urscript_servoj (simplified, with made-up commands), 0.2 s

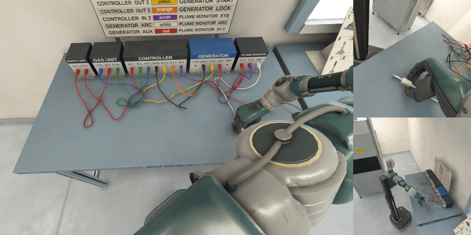R joints 60 106 -117 96 -28 51 57, 172 -447 815, -9 9 -99, 41 91 5, 23, tips 16 28 124, 23 66 125, 6 66 125, -10 40 66, -21 39 60. Torso joints 736. Base. Head -37 60. Camera 103 -46 1440, 39 -30 -87, -61 -79 0
servoj([1.0523, 1.8501, -2.0341, 1.6751, -0.4913, 0.8833, 1.0033])
rq_move(195)
set_thumb([0.016, 0.028, 0.124])
set_index([0.023, 0.066, 0.125])
set_middle([0.006, 0.066, 0.125])
set_ring([-0.010, 0.040, 0.066])
set_little([-0.021, 0.039, 0.060])
set_torso([0.736])
set_base([0.000, 0.000, 0.0000])
set_head([-0.6532, 1.0519])

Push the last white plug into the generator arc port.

servoj([1.0530, 1.8477, -2.0359, 1.6732, -0.4899, 0.8832, 1.0014])
rq_move(213)
set_thumb([0.015, 0.032, 0.124])
set_index([0.023, 0.061, 0.125])
set_middle([0.006, 0.061, 0.125])
set_ring([-0.010, 0.041, 0.066])
set_little([-0.021, 0.039, 0.059])
set_base([0.000, 0.000, 0.0006])
set_head([-0.6515, 1.0514])
